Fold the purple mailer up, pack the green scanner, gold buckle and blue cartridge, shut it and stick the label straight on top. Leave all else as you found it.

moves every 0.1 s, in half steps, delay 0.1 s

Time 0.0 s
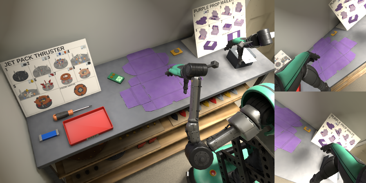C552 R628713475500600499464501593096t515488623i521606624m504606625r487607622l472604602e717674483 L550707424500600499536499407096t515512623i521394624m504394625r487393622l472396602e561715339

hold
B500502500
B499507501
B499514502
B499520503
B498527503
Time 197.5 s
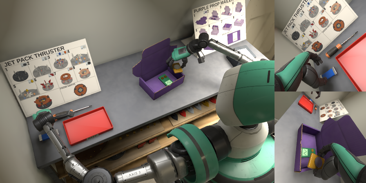C552 R551732470500599514401502488044t515514624i524571626m506576625r490543556l478542551e650706442 L399737381487599494543501410049t515485624i524421626m506421625r490460566l478461560e472685300

R418500443500444500500
R416502443500444500500
R416500445500442500500e404486495
R440500460500456500500
R474498482
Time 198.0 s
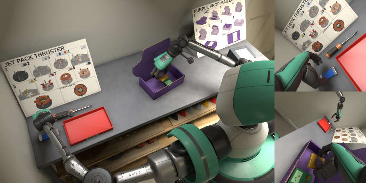C552 R529733456494599512419502441044t515514624i524571626m506576625r490543556l478542551e627704442 L399737381487599494543501410049t515485624i524421626m506421625r490460566l478461560e472685300

Rt502517498m499493498
R504498500500500502500
hold
hold
R498522504
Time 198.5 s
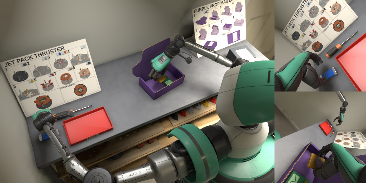C552 R529733455493599512420501440044t516514625i524571626m506575625r490543556l478542551e626704441 L399737381487599494543501410049t515485624i524421626m506421625r490460566l478461560e472685300

R496558508500502500500
R498578508
R500578506
R500566502
R500548500t501517498i499490498m500495499
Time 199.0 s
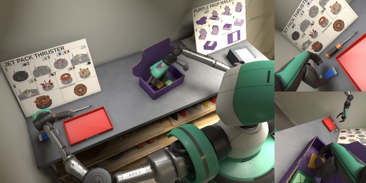C552 R528751457493599511420501441044t516514625i524571626m506575625r490543556l478542551e626711439 L399737381487599494543501410049t515485624i524421626m506421625r490460566l478461560e472685300

R500526498t500508499i499495499m500497499
R500510498t500499500i500501500m499500500
Rm500501500
Rt500499500i500502500m500502500
Rt500499500i500503500m500503500
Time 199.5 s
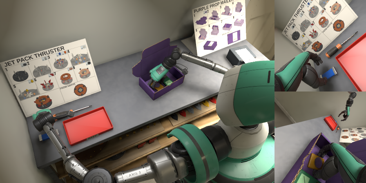C552 R528754457492599511420501441048t516511625i524572626m506577625r490543556l478542551e626713438 L399737381486599494543501410049t515485624i524421626m506421625r490460566l478461560e472685300

Rt500498500i500504500m500504500
Rt500497500i500511500m500504500r500499502l500500502
Rt500499500i500513500m501503500r500498506l500499503
Rt500501500i501513500r500498504l500499503
Rt499503500i501509499r500497504l501498505
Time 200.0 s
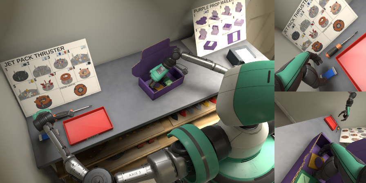C552 R528754457492599511420501441058t516509625i523582625m506581625r490541560l478541554e626713438 L399737381487599494543501410049t515485624i523421626m506421625r490460566l478461560e472685300

Rr500498504
Rl501499504
Rt500501500i500502500
Ri500500501r500500502
R500500500r500501501
R502492502i500499501r500501501 L490520496
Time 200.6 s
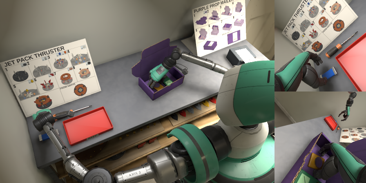C552 R528754457493599511420501441057t515512625i524586625m506582625r490539565l479539559e626713438 L399737381487599494543501410049t515485624i523421626m506421625r490460566l478461560e472685300

R506480504i500498501 L474550490500502500500
R506448506i500497500 L472564488500504500500
R506410504i500501500e502458516 L482558492
R516392510498506500500t500505500i500497500m500494501e510452518 L494548498
R530394520494516502500t500511500i500491500m500489500e524460516 L500542498t500499500i500501500
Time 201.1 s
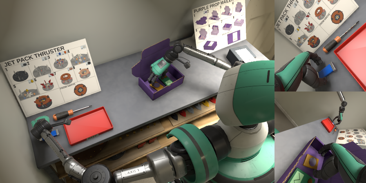C552 R530737458493599512419501442054t515513625i524584626m506580625r490540566l479539559e628706441 L394751379487599494542500409049t515485624i523421626m506421625r490460566l478461560e471689304

R546414532486530506500t500511500i500489500m500488500e546478514 L502530500t500495500i500505500m500505500
R562438544480542510500t500510500i500488500m500494500e568494508 Li500505500
R572454550476550510500t500503500i500494500m500496500e580502503 Lt500495500i500506500m500505500
R576456551476552510500m500499500 Lt500496500i500506500m500505500
R576458551476552510500t500504499i500497499m500496499 L500500498t500496500i500506500m500505500
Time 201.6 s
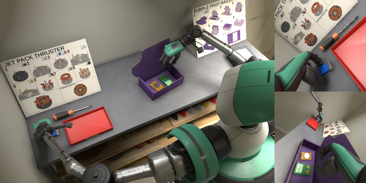C552 R547720469487599498403487479030t515524625i524570626m506568625r490540566l479539559e646703443 L395755379486599495542501409037t515480624i523428626m506428625r490460566l478461560e471690305

R574458553476552510500t500502500m500499500 Lt500496500i500506500m500505500
R574460551476550510500t500505499i500496499m500498499 Lt500496500i500506500m500505500
R574460551478550510500t500499500i500499500m500501500 Lt500496500i500506500m500505500
R566460552478552510500t500499500 Lt500501500i500507499m500502500
R554460554478552510500e546482488 Lt500495499i500503499m500501499
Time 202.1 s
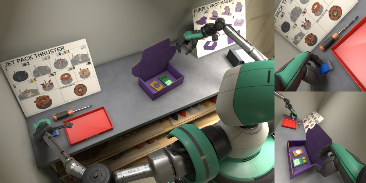C552 R566708483473595486407478530025t515527624i524567625m506567625r490540566l479539559e664702440 L395755379486599495542501409028t515477625i524435626m506434626r490460566l478461560e471690305

R532462556476550510500e524480496 Lt501488497i499504498m500503498r500499498l501500498
R510464562476552512500 Lt502482496i499506498m500506498r500500497
R484466568478552512500 Li499507498r500500497l501500497
R464468570478552510500 Li499508498m499507498r500500497
R464478552484538506500 Lm499508497r500500497l501500498
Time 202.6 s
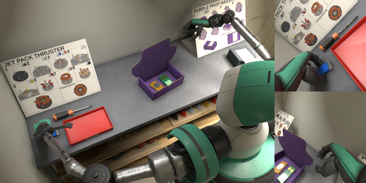C552 R566699500456588483435482574026t515527624i524567625m506567625r490540566l479539559e662697441 L395755379486599494542501409025t515475624i524435625m507434625r490460562l479461556e471690304

R480490524494518502500 Li499509498r500500497l501500498
hold
Lt501484496i499508498m500507498r500499497l500500498
hold
L500478500r500499497l500500498
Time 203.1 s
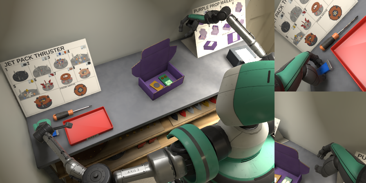C552 R563697504454587484442484580026t515527624i524567625m506567625r490540566l479539559e659696442 L395755379486599495542501409025t515475624i524435626m506434625r490459558l479461553e471690304

L500442500
L506410504500502500500
L518398508500506500500r499499499l500499499
L544416520500510500500
L574450537500518500500
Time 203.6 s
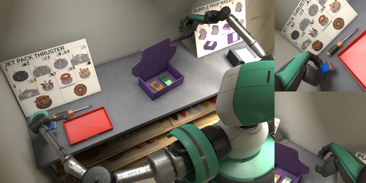C552 R563697503454587484442484580026t515527624i524567625m506567625r490540566l479539559e659696442 L399735381486599495538501407025t515475624i524435626m507434625r490458556l478460552e471685301

L592478547500524500500r500498499l500499499
L598494551500526498500
L602500553500526498500
L602500553500526500500
L602500553500526500500
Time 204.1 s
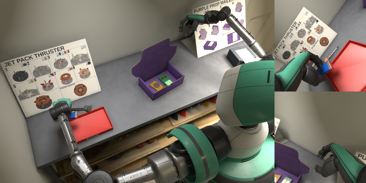C552 R563697504454587484442484580026t515527624i524567625m506567625r490540566l479539559e659696442 L425732395485599498515501401025t515475624i524435626m507434625r490457556l478459551e473683297

L602500553500526498500
L600500551500526498500
L598500551500526498500
L600500553500526498500
L600498553500526500500
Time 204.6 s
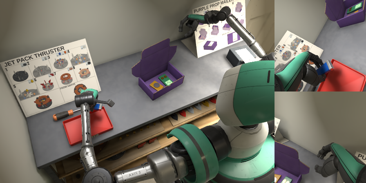C552 R563697503454587484442484580026t515527624i524567625m506567625r490540566l479539559e659696442 L453732409486599502491500400025t515475624i524435626m507434625r490457556l478459551e471686302

L600498553500526500500
L600498551500526500500e490520546
L600500551502526498500
L600498551502526498500
L600500551500524500500
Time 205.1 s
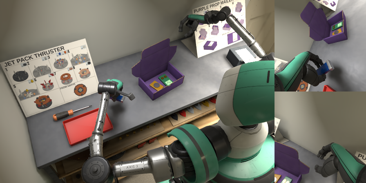C552 R563697504454587484442484580026t515527624i524567625m506567625r490540566l479539559e659696442 L480732423487599506467501406025t515475624i524435626m507434625r490457556l478459551e469693316

L600498553500524500500
L598500553500526500500
L596500555500526500500
L594498559502526500500
L592500561502526498500e521512588
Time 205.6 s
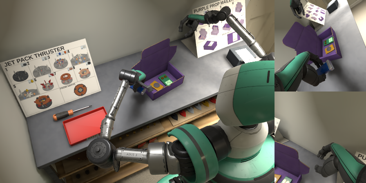C552 R563697504454587484442484580026t515527624i524567625m506567625r490540566l479539559e659696442 L506732439488599508445500416025t515475624i524435626m507434625r490457556l478459551e471701338

L590500565500526498500t502484496e529510592
L588500567500526500500e537510594
L588502569500526500500
L586500571502524500500
L586500569502524500500
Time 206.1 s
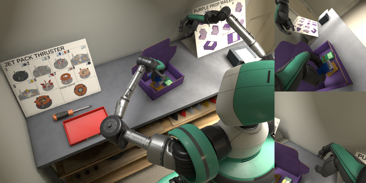C552 R563697504454587484442484580026t515527624i524567625m506567625r490540566l479539559e659696442 L531733457491599510427500432025t516475624i524435626m507435625r490457556l478459551e482703363

L586500569502526500500
L564498550502520500500
L528498522
hold
hold
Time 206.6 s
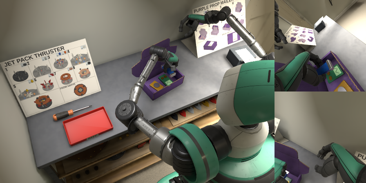C552 R564697504454587484442484580026t515527624i524567625m506567625r490540566l479539559e659696442 L544733468492599512418500443025t516475624i524435626m507435625r490457556l478459551e493703376

hold
hold
R502500500 L496542500500496500500
L492582500500494500500
L492584498e498530486
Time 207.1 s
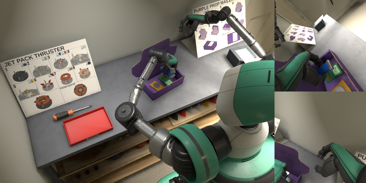C552 R564697504454587484442484580026t515527624i524567625m506567625r490540566l479539559e659696442 L543742467492599512419500441025t516475624i524435626m507435625r490457556l478459551e492707374

L494558500t502488497i499507498m500505498
L498530500t501496499i500502499m500502499
Lt500501500i500499500m500499500
L502500498i500499500
Lt500501500i500498500m500498500
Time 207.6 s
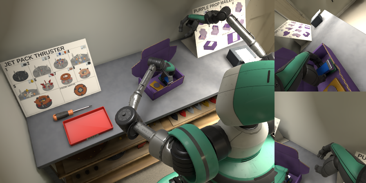C552 R564697504454587484442484580026t515527624i524567625m506567625r490540566l479539559e659696442 L542750467492599512420501440029t516477624i524434626m507433625r490457556l478459551e492709373

Lt500502500i500498500m500497500
L500498500t500503500i500497500m500497500
Li500496500m500497500r500501501l500501501
Lt499499500r500501502
Lr500502506l500501504
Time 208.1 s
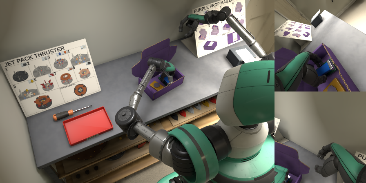C552 R563697504454587484442484580026t515527624i524567625m506567625r490540566l479539559e659696442 L542750467492599512420501440035t516479624i524429626m507429625r490458557l478459551e492709373

Lr500501504l501501504
Lr500501506l501501506
Lr500501505
Lr500501503l501500504
Lr500500502
